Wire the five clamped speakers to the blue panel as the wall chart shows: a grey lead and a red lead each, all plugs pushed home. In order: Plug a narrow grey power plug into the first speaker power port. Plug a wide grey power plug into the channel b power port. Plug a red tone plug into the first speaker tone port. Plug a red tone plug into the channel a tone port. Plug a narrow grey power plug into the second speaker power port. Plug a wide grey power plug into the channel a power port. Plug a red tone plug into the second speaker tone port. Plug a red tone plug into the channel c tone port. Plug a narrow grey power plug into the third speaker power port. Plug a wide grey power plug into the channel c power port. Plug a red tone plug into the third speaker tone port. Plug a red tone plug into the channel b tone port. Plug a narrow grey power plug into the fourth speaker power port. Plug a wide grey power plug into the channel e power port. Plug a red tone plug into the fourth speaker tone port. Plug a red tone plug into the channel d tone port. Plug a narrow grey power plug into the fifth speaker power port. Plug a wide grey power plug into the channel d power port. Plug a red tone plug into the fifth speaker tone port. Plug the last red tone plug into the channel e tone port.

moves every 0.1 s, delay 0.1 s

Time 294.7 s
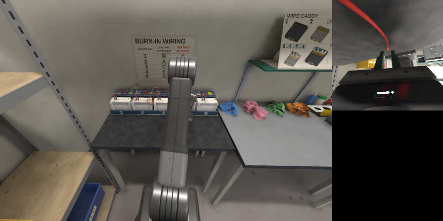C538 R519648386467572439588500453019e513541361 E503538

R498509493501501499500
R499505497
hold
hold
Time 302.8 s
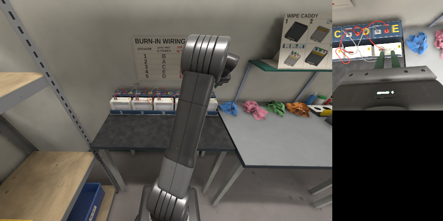C538 R576594432502584554600500498018e522520328 E503538

R499501467504500500500
R499502481502500500500
hold
hold
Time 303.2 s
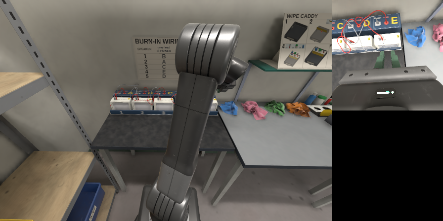C538 R575594419502581559600500497018e518515316 E503538

hold
hold
hold
hold
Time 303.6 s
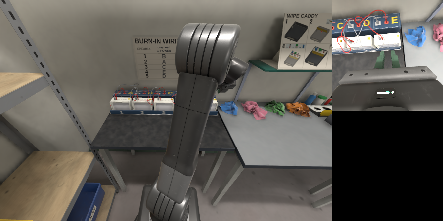C538 R575594418502581559600500497018e518515316 E503538

hold
hold
hold
hold
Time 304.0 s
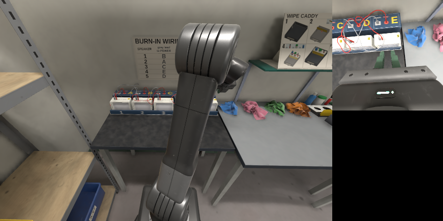C538 R575594418502581559600500497018e518515316 E503538

hold
hold
hold
hold
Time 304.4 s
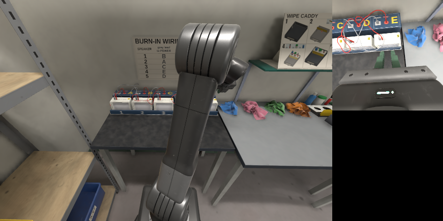C538 R575594418502581559600500497018e518515316 E503538

done
